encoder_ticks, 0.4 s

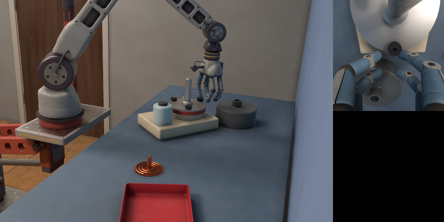R joints -26 29 99 0 52 -114, 813 251 109, -1 0 -100, -77 64 1, 28, tips 18 -19 146, 18 25 148, -18 20 146, -18 -20 146. Torso joints 311. Camera 1110 -1125 551, -30 89 -34, 94 33 4
1747,2381,3174,2051,2640,752,28,18,-19,146,18,25,148,-18,20,146,-18,-20,146,311

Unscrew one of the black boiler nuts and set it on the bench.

1738,2365,3206,2048,2626,761,22,18,-20,146,18,19,146,-18,20,146,-18,-20,146,311
